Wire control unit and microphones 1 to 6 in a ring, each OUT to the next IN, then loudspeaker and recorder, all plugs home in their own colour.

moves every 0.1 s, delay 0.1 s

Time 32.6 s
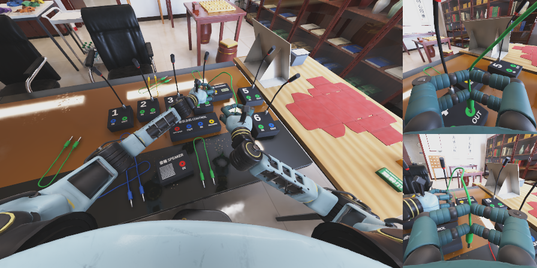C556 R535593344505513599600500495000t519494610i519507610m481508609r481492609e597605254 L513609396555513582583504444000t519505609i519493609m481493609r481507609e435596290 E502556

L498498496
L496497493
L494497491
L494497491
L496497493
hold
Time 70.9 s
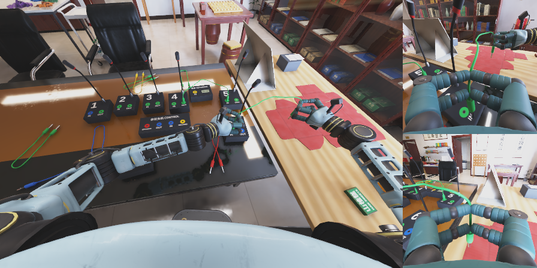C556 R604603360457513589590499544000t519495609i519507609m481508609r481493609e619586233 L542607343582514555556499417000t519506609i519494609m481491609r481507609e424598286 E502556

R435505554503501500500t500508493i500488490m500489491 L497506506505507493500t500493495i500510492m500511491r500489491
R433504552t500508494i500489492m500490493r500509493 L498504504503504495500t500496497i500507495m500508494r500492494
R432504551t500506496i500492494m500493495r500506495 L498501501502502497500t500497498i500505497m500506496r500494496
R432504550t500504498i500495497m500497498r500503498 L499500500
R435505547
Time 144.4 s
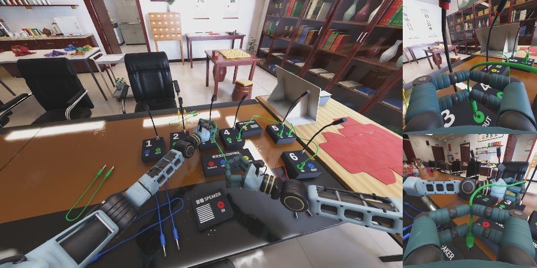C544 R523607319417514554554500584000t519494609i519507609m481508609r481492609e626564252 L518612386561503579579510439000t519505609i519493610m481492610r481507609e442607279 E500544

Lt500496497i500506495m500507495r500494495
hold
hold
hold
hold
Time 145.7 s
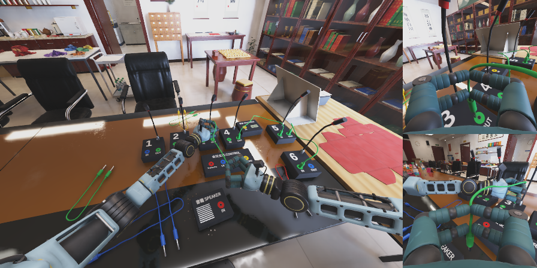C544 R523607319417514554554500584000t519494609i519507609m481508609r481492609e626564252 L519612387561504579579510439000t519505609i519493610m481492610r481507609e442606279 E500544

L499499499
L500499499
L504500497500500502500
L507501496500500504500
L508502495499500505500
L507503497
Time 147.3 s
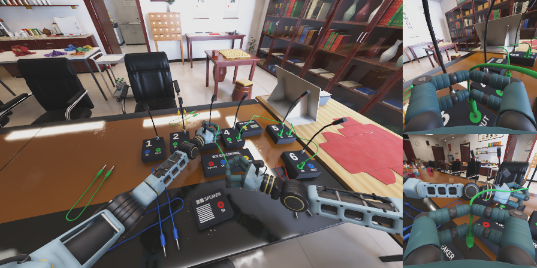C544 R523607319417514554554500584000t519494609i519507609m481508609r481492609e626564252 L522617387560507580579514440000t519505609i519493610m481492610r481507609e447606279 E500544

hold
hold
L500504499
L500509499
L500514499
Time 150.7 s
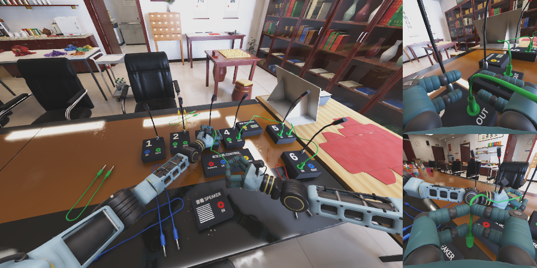C544 R523607319417514554554500584000t519494609i519507609m481508609r481492609e626564252 L523624387560507580579514440024t519520609i519480609m481480609r481520609e447604281 E500544

R510490499508516510500 L473492462
R513488498511521512500 L465490452
R517487499513525514500i500494496m500493496r500507496 L457490443
R519487499514529513500t500504497i500493495m500492495r500508495 L453490437
R521490500513532510500t500505496i500492494m500491494r500509494 L450490434
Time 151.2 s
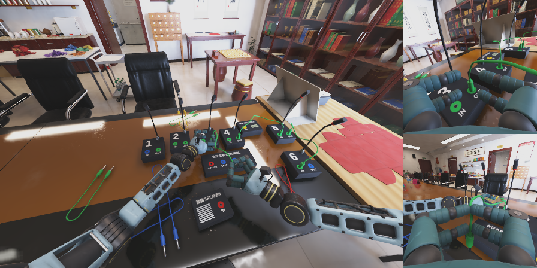C544 R527603319429497570570500571000t519494609i519507609m481508609r481492609e626567250 L513622373560507579578514439024t519520609i519480609m481480609r481520609e438616265 E500544

R521494500509535506500i500491493m500490493r500510493e488525517 L450491433
R521501500502537502500t500506495i500490492m500489491r500511491e485527520 L450491432
R520507502495537499500t500507495m500488491r500512491 L451491433
R520513508488535497500i500489492 L450490434
R519517518485533496500 L449489436500499500500
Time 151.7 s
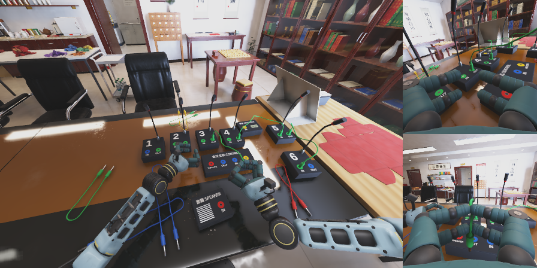C544 R537600320468484593595501533000t519494608i519507608m481508609r481492609e622576256 L493619348560507580578515440024t519520609i519480609m481480609r481520609e420619238 E500544

R516517537485528497500 L445485443499497500500
R513515556488521499500e476512532 L441479454497495501500
R509511572492514500500e479504532 L439471478494492502500
R506508580e481499530 L438464501491490502500
R504506584e481497529 L434462511489489502500
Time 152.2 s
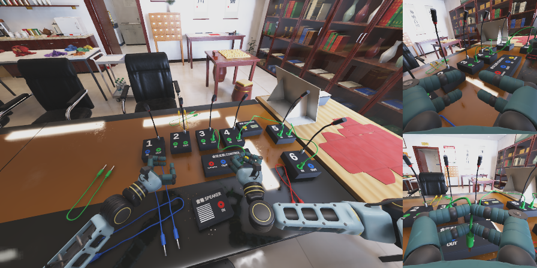C544 R544607336502501600600499498000t519494608i519507608m481508609r481492609e614583267 L470612328556511582581514443024t519520609i519480609m481480609r481520609e402607216 E500544

R504505584e479498528 L430464508487490500500
R503505580e478498527 L428471492487493498500
R503505573e477499525 L431480476488497496500e465435467
R502505560 L441493460492502494500e499460449
R502504547 L451504450497505494500e543502440
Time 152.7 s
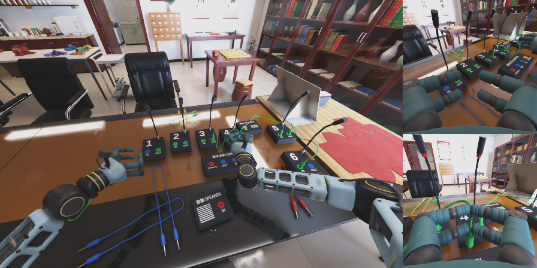C544 R546611368506503600600499494000t519494608i519507609m481508609r481492609e606582277 L442601328547526584586505450024t519520609i519480609m481480609r481520609e390591210 E500544

R502503534 L463512442502507494500e571526441
R501502524 L474516439506508494500e583532451
R501501514 L485517444507508495500e575525464
R500500507 L491516452507507496500e562518478
Rt500505496i500492494m500490493r500510493 L495512465506505497500e545513488
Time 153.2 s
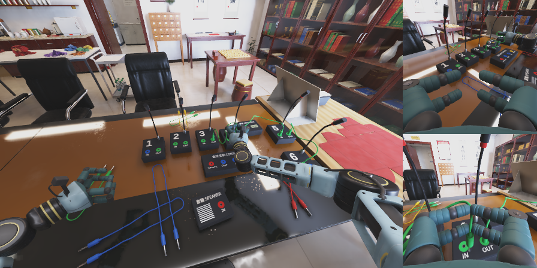C544 R547613382505503600600500495000t519494608i519507609m481508609r481492609e600583283 L428605307556523580582499443024t519520609i519480609m481480609r481520609e412596189 E500544

Rt500503498i500495497m500494496r500506496 L496509475e532510495
Ri500496497 L498505485502502499500e519507499
hold
hold
hold
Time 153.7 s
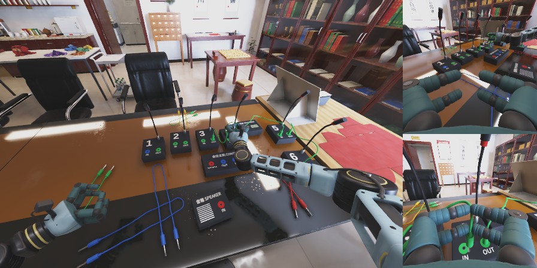C544 R547613383505504600600500495000t519494609i519507609m481508609r481492609e599583283 L426608298560517578579500439024t519520609i519480609m481480609r481520609e425599185 E500544

hold
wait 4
R501499500 L501501500
hold
hold
hold
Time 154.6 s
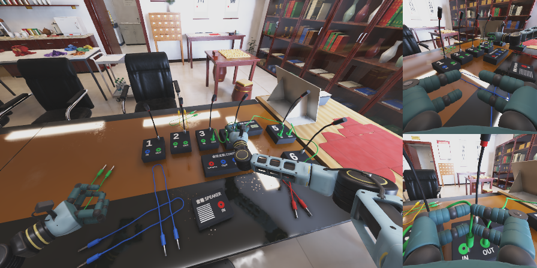C544 R547613383505504600600500495000t519494609i519507609m481508609r481492609e600583283 L426609298560517578579500439024t519520609i519480609m481480609r481520609e426600185 E500544

R496500504497500500500
R492501508495500499500
R490502510494500499500
R491504509495500499500
R494505507496500499500
R497506505
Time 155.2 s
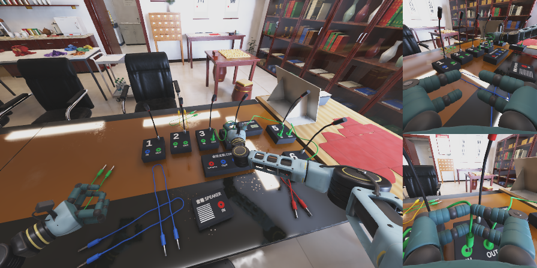C544 R545613386505509599600499495000t519494609i519507609m481508609r481492609e597582285 L426609298560517578579500439024t519520609i519480609m481480609r481520609e426600185 E500544

R499506504
R500506503
R500506502
R499505502
R500506501
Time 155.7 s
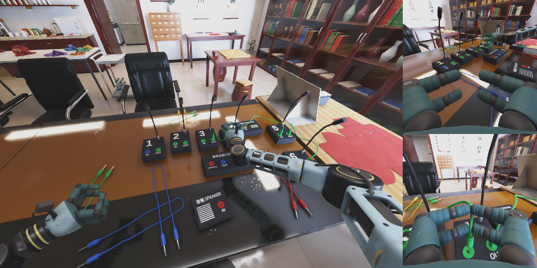C544 R544616388505511599600498495000t519494609i519507609m481508609r481492609e595583286 L426609298560517578579500439024t519520609i519480609m481480609r481520609e426600185 E500544

R500506499
hold
hold
hold
hold
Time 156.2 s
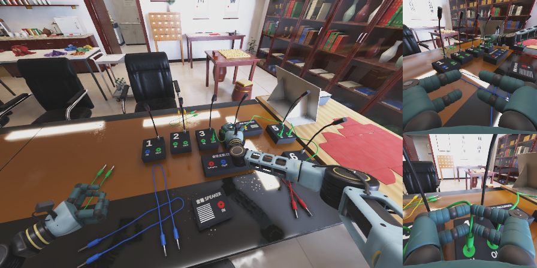C544 R544618388505511599600498495000t519494609i519507609m481508609r481492609e594584286 L426609298560517578579500439024t519520609i519480609m481480609r481520609e426600185 E500544

R500504500
R500509500
R500513501
R500515501
R500517500t500504497i500494495m500492495r500507495
R501516500i500493494m500491494r500508494
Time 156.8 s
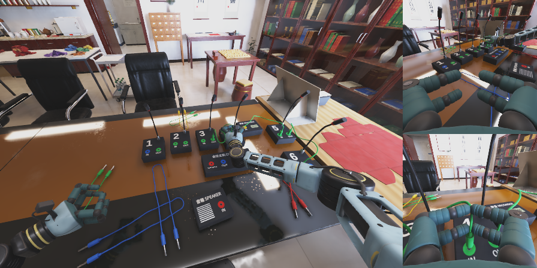C544 R544621389505511599600498495000t519494609i519507609m481508609r481492609e592586287 L426609298560517578579500439024t519520609i519480609m481480609r481520609e426600186 E500544

R501515499t500505496i500492493m500490493r500510493
R500513498t500506495i500491492m500491493
R501512497t500507495i500489492m500491493r500510493
R501511497m500491492r500510492
Rt500507495i500489492
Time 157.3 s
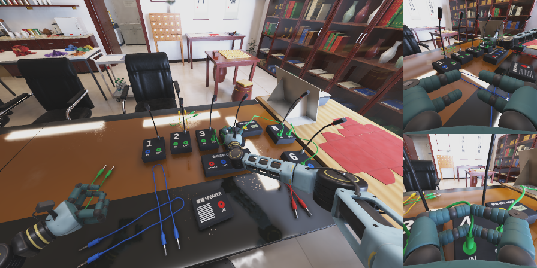C544 R544624390505511599600498495000t519494608i519507608m481505608r481495608e591587287 L426609298560517578579500439024t519520609i519480609m481480609r481520609e426600186 E500544

hold
Rm500491493
hold
hold
R501508496i500489491
R501509496
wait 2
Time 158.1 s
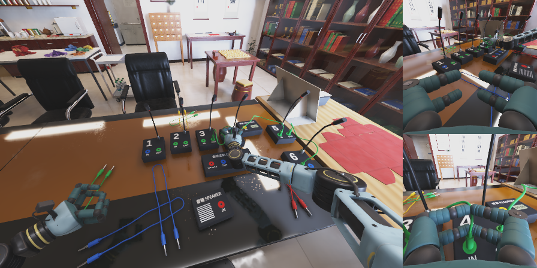C544 R544625390505511599600498495000t519494608i519507609m481504608r481495608e590588287 L426609298560517578579500439024t519520609i519480609m481480609r481520609e426600186 E500544

hold
hold
hold
R501508495e499500500
R501510495
hold
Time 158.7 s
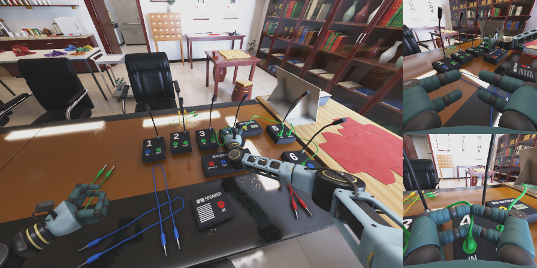C544 R544626390505511599600498495000t519494608i519507609m481504608r481495608e590588287 L426609298560517578579500439024t519520609i519480609m481480609r481520609e426600186 E500544

hold
R501504495
R501500495
R501499495t500502497i500494494m500497495r500504495
Rt500493500i500505499m500508499r500493499 L501499499
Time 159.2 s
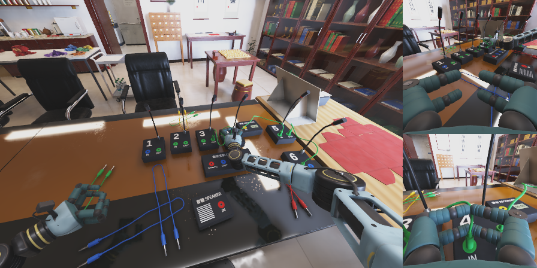C544 R544626390505511599600498495000t519494608i519507609m481504608r481495608e590587287 L426609298560517578579500439024t519520609i519480609m481480609r481520609e426600185 E500544

Rt500487501i500512501m500515501r500486501
Rt500486501i500514501m500516501r500485501
Ri500511501r500487500
Rt500496500i500505500m500505500r500494500
Rm500501500r500499500
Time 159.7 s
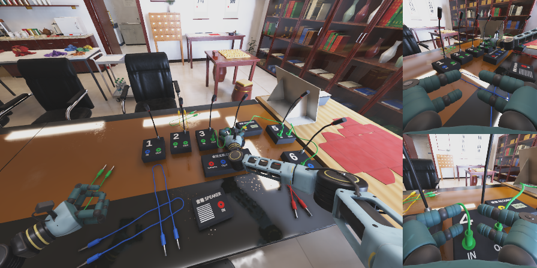C544 R544626389505511599600498495024t519480609i519520609m481520609r481480609e591587286 L426609298560517578579500439024t519520609i519480609m481480609r481520609e426600185 E500544

Rt500501500
R500499499
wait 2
R501498493
R502496485
R504494475
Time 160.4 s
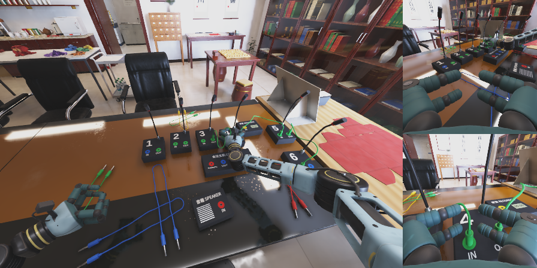C544 R544626388505511599600498495024t519480609i519520609m481520609r481480609e591587286 L426609298560517578579500439024t519520609i519480609m481480609r481520609e426600185 E500544

R506492467
R509489458e528494484
R512486450e534491479
R513484440e536489475
R513484433e536490471
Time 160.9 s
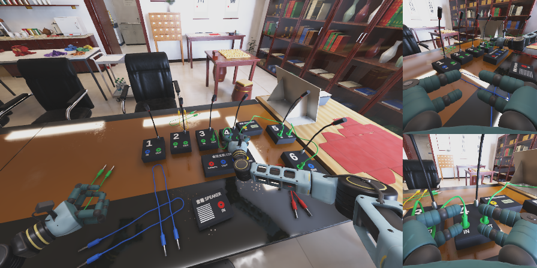C544 R547622373505511599600498495024t519480609i519520609m481520609r481480609e601586280 L426609298560517578579500439024t519520609i519480609m481480609r481520609e426600185 E500544

R511485431e532492470
R508488434e526494472
R505490444e519496477
R503492455e514497482
R502495468e509498488
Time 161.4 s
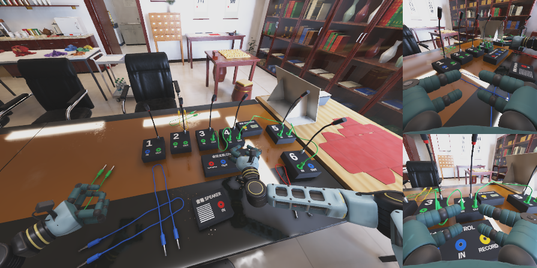C544 R550617348505511599600498495024t519480609i519520609m481520609r481480609e613582269 L426609298560517578579500439024t519520609i519480609m481480609r481520609e425600186 E500544

R501497478
R501498488
hold
hold
hold
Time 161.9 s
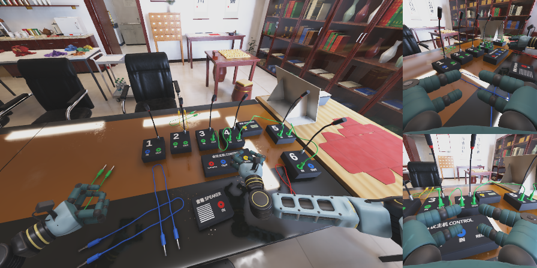C544 R550616341505511599600498495024t519480609i519520609m481520609r481480609e615582266 L426609298560517578579500439024t519520609i519480609m481480609r481520609e425600186 E500544

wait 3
R499494488 L505500502499505501500
R498488475 L510501505497511503500
R495483459501498500500 L516502509494518506500
R489480452502495501500 L520502512493523508500
R476477463504488503500 L524503515492527510500
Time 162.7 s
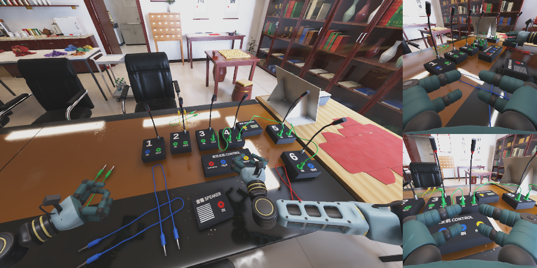C544 R549613333504511599600498496024t519480609i519520609m481520609r481480609e617581264 L430609299569522569571500430024t519520609i519480609m481480609r481520609e419600188 E500544

R462476480507480505500e504494498 L527504516492530511500
R451476497508473506500 L529504517492532513500
R446478506508469506500 L529504517493533514500
R445480507507467505500 L528504516494533515500
R446481505506466503500 L528504515495532515500
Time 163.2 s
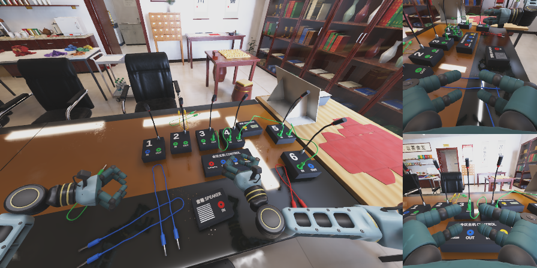C544 R533603328475502597597504525024t519480609i519520609m481520609r481480609e618579262 L442611305586540533535501406024t519520609i519480609m481480609r481520609e396598208 E500544

R447483501505465501500 L527504514497532516500
R449486497504464498500 L526504513499532516500
R453490493503464495500e498486512 L524504513500532516500
R457494490501464492500 L524504513502532516500
R463500487499465489500 L525504513503532516500
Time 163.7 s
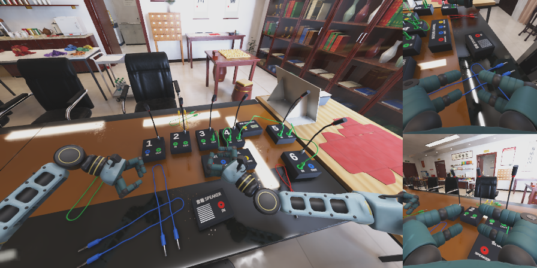C544 R511598328434497575575501566024t519480609i519520609m481520609r481480609e618576266 L453614310581558493491500400024t519520609i519480609m481480609r481520609e384590239 E500544

R469505485498466486500 L526504514505533516500
R477510485497468483500 L526503514506533515500
R485514485496470480500 L526503514507533515500e535500562
R494520487495474476500 L526503514508533514500e531490557
R503523490494477474500 L525503514510532513500e528481553
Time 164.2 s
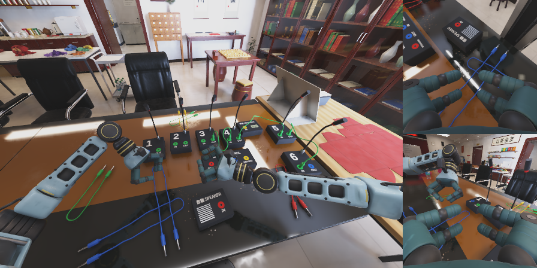C544 R499601321409515540539492592024t519480609i519520609m481520609r481480609e617572269 L462617314558574465448500415024t519520609i519480609m481480609r481520609e395593265 E500544

R511524493494480472500 L524503514511532512500e527476548
R519524495493482471500 L522504514512532511500e527473544
R527523498492486469500 L522504515512533510500e527471540
R534521500492489468500 L521504515513533509500e527470536
R537518503492492468500 L521504516514533507500e527469532
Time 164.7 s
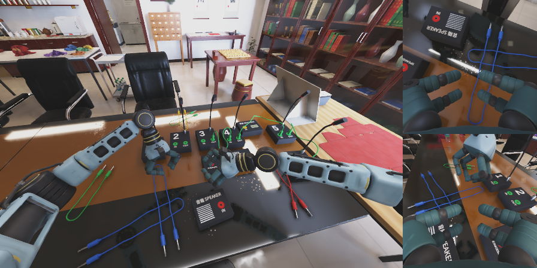C544 R505611319415551514511492599024t519480609i519520609m481520609r481480609e616568272 L471619320527586458416500446024t519520609i519480609m481480609r481520609e406584284 E500544

R538516504493495470500 L520504516515532506500e526473526
R534512504494496475500 L520504516515532505500
R528509504496497480500 L520505517516532503500
R520506502497498485500 L520505518516533502500
R513504502498499490500 L520505519516533501500
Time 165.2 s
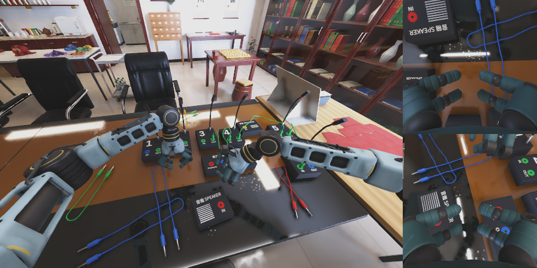C544 R519618320438578503502498600024t519480609i519520609m481520609r481480609e615562274 L478621327504595469401500489024t519520609i519480609m481480609r481520609e416574294 E500544

R507502500499500494500 L520504519516533499500
L520504519515533498500
R501500499 L519504519514531497500
L517504517513528496500
L515503515511523496500
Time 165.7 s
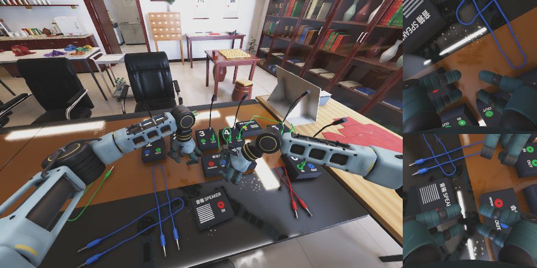C544 R522619320443582501502500600024t519480609i519520609m481520609r481480609e615561275 L486623335496599489406500533024t519520609i519480609m481480609r481520609e424572298 E500544

L512502512509519496500
L508501508507514497500
L505501505505509498500
L503500502
L501500501501502499500
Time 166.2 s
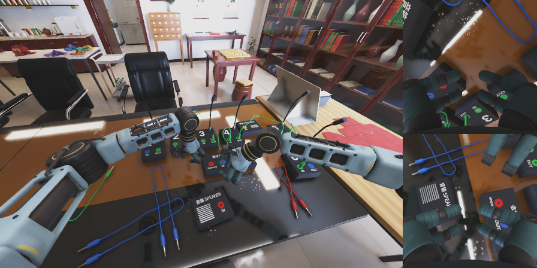C544 R522619320443582501502500600024t519480609i519520609m481520609r481480609e614561275 L490624340499600500415499553024t519520609i519480609m481480609r481520609e426572298 E500544

hold
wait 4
L499499498
R498500499
hold
L499499499
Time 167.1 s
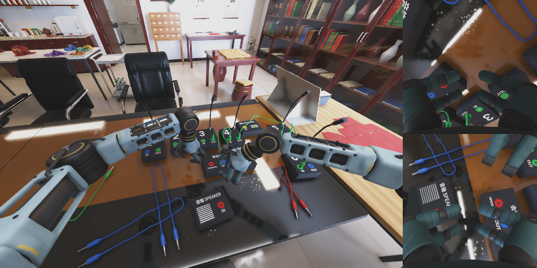C544 R522619320443582501502500600024t519480609i519520609m481520609r481480609e614561275 L491624340500600500416500554024t519520609i519480609m481480609r481520609e426572298 E500544

hold
hold
B499504504
B498516516
R498499498 B496532532
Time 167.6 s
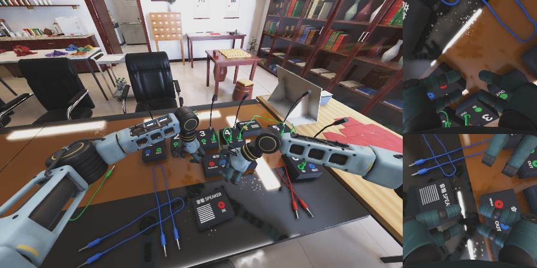C544 R521619320443582501502500600024t519480609i519520609m481520609r481480609e614561275 L490624340500600500416500554024t519520609i519480609m481480609r481520609e426572299 E500544

B493545545
B492551551
B492549550
R503499498500500500500 B494540541
B496525527
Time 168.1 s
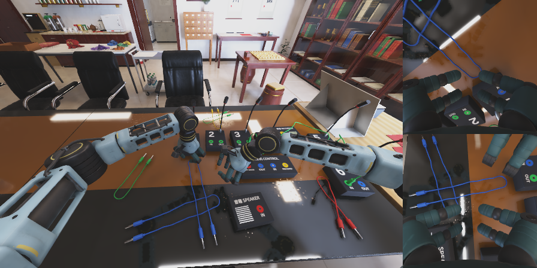C544 R522619320444583501502500600024t519480609i519520609m481520609r481480609e620561274 L491624340501600500416501554024t519520609i519480609m481480609r481520609e432572299 E500544

B498511513
L505500500 B500512513
R503500500 B502526526
B503542542
B503551551
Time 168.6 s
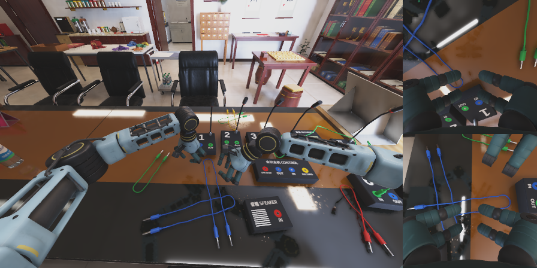C544 R520619320442582501502500600024t519480609i519520609m481520609r481480609e613561274 L489624340499600500416499554024t519520609i519480609m481480609r481520609e425572300 E500544

B503552552
B503545545
B502531531
B500514514
hold
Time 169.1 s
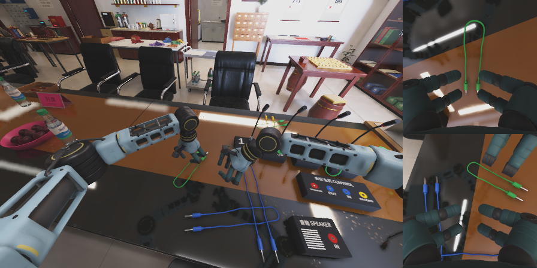C544 R523619320444583501502500600024t519480609i519520609m481520609r481480609e618560274 L492624340501600500416501554024t519520609i519480609m481480609r481520609e430572298 E500544

hold
hold
hold
hold
hold
